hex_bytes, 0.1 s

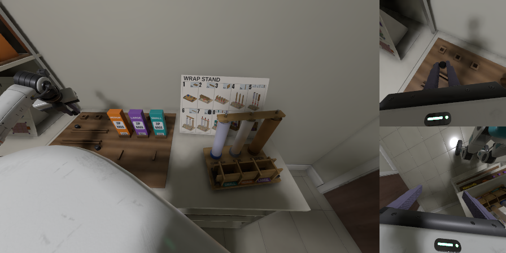R 474 214 -75, 0 100 0, -83 0 56, 128. L -587 401 505, -33 82 46, 82 1 58, 21. Base. Head 34 45. Camera 526, 0 71 71, 100 0 0

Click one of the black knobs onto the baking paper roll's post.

8008008008008008000007AC8D17237B680D861FFF800800800800800
